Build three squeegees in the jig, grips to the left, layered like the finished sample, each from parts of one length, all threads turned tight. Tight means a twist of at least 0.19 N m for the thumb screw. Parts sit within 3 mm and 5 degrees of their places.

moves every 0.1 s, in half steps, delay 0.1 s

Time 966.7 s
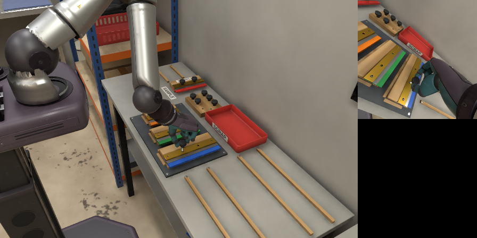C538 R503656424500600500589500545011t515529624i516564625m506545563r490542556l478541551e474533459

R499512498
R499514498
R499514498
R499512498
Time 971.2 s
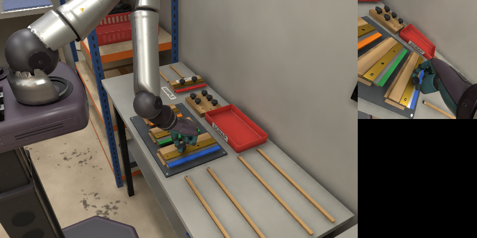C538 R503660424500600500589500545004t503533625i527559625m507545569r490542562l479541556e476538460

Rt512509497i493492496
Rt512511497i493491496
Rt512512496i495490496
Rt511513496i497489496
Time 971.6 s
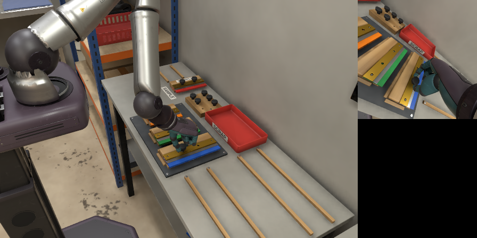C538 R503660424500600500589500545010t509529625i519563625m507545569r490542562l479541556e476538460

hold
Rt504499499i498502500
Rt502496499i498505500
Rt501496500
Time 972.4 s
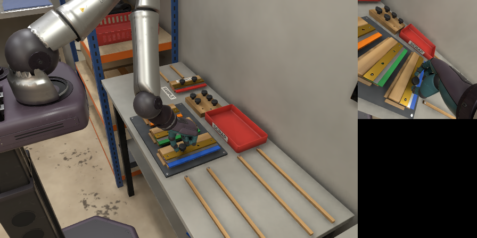C538 R503660424500600500589500545016t509525624i522568625m507545569r490542562l479541556e476538460

Rt494509500i505491499
Rt504511499i497489498
Rt510513499i493487497
Rt511508500i494491498
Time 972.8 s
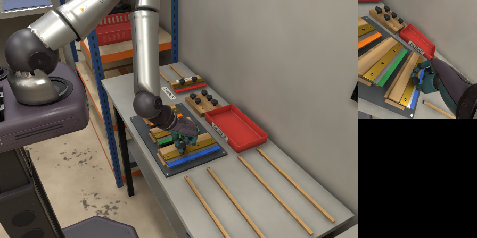C538 R503660424500600500589500545002t501534624i529557625m507545569r490542562l479541556e476538460

Rt511507499
Rt511507499i494492497
Rt512508498i494492496
Rt512509497i493492496
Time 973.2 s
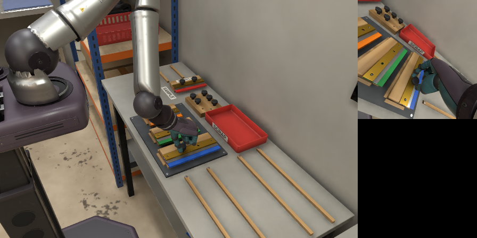C538 R503659424500600500589500545004t504532625i526559626m507545569r490542562l479541556e476538460

Rt513510497i494491496
Rt512512496i494490496
Rt512513496i496489496
hold
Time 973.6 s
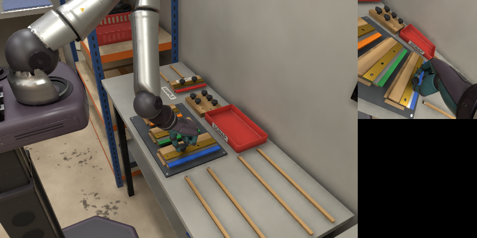C538 R503660424500600500589500545010t511529625i518563626m507545569r490542562l479541556e476538460

Rt505500500i498501500
Rt502497500i498504500
Rt502496500i499505500
Rt498497500i501504500
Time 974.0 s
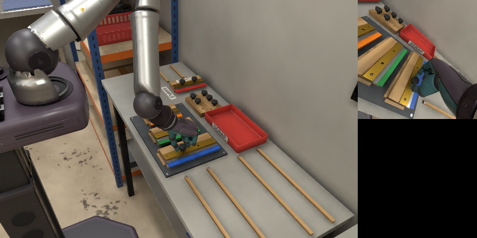C538 R503660424500600500589500545014t516527625i515566626m507545569r490542562l479541556e476538460

Rt491499500i508501500
Rt485504500i514496500
Rt484507500i514493500
Rt491509499i508492499
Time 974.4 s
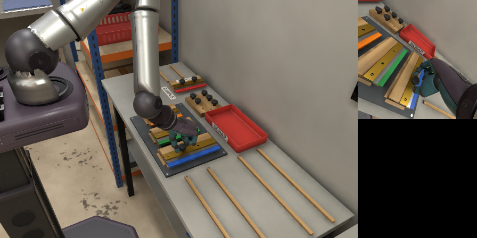C538 R503660424500600500589500545014t505526625i526566626m507545569r490542562l479541556e476538460

Rt501511499i500490498
Rt509513498i495488497
Rt510512499i493488497
Rt511507500i495492498
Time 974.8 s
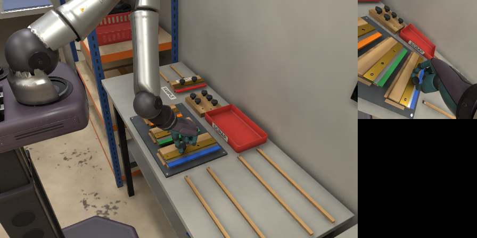C538 R503660424500600500589500545001t501535624i529557625m507545569r490542562l479541556e476538460

Rt511507499i495492497
Rt512507498i495492496
Rt512508497i494492496
Rt512509497i493492496
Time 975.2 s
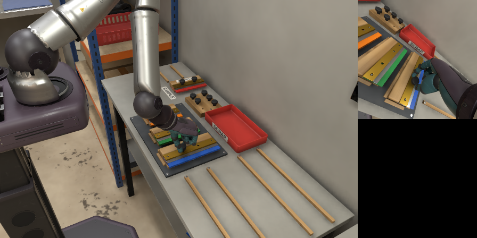C538 R503659424500600500589500545005t504532625i526559625m507545569r490542562l479541556e476538460

Rt512511496i493491496
Rt512512496i494490496
hold
Rt508514496i499488497
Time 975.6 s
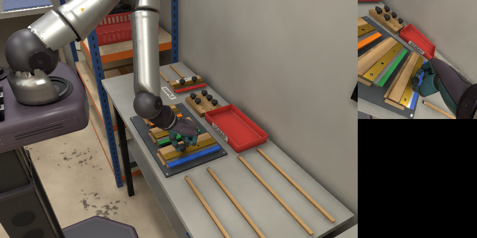C538 R503660424500600500589500545010t512529624i517563625m507545569r490542562l479541556e476538460

Rt503499500i499502501
Rt502496500i499505500
Rt501496500i500505500
Rt494498500i505503500
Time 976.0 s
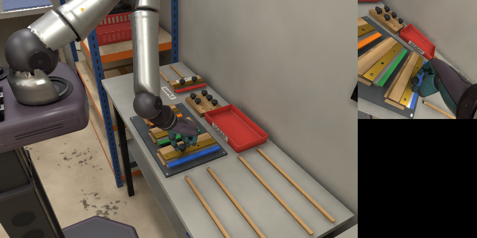C538 R503660424500600500589500545014t516526624i515566626m507545569r490542562l479541556e476538460

Rt487502500i512498500
Rt484506500i515494500
Rt488508500i511492500
Rt497509500i503491499
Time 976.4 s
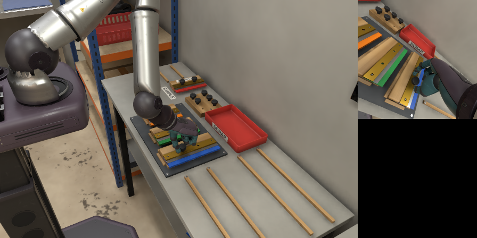C538 R503660424500600500589500545012t502528625i528565626m507545569r490542562l479541556e476538460

Rt505512499i496489497
Rt510513498i493487496
Rt511508499i495491497
Rt511507499i495492497
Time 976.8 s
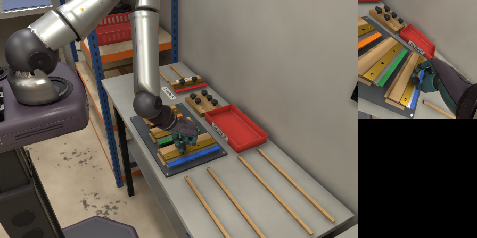C538 R503660424500600500589500545001t501535624i528558625m507545569r490542562l479541556e476538460

R499500498t512507499i495492497
Rt512508498i494492497
Rt512509497i493492496
Rt513510497i493491496
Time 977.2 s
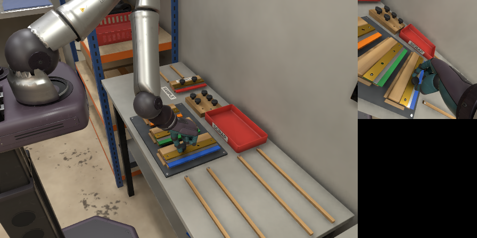C538 R503660424500600500589500545006t505532625i525560626m507545569r490542562l479541556e476538460

Rt512512496i494490496
Rt511513496i496489496
Rt509514496
Rt504500500i498501500
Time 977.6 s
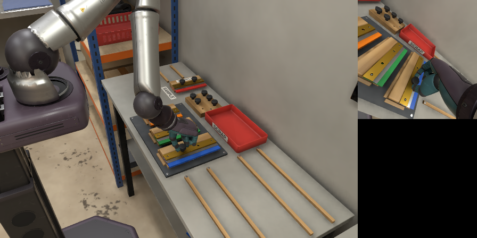C538 R503660424500600500589500545011t513529625i516563625m507545569r490542562l479541556e476538460

Rt503497499i499504500
Rt502496499i499505500
Rt498497500i503503500
Rt489500500i509500500
